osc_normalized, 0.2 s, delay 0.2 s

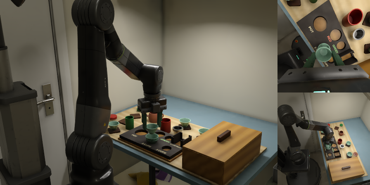R 397 85 110, 1 5 -100, 96 -28 0, 55. Base. Camera -339 -805 641, 57 76 -32, 79 -61 -3

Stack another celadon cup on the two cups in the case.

[0.002, 0.008, -0.003, 0.000, 0.000, 0.000, 0.11, 0.000, 0.000, 0.000]
